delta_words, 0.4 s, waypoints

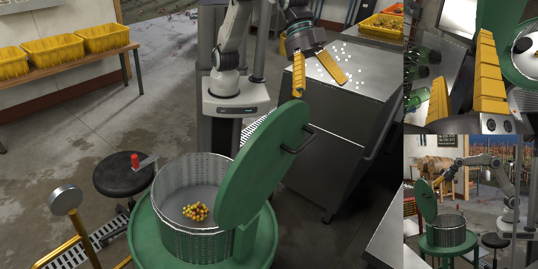R 278 336 620, 20 76 -62, -94 32 9, 101. Camera 1598, 0 60 80, 100 1 0

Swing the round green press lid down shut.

R right 41 up 37 near 65 tipnear 8 ccw 11 tipleft 6
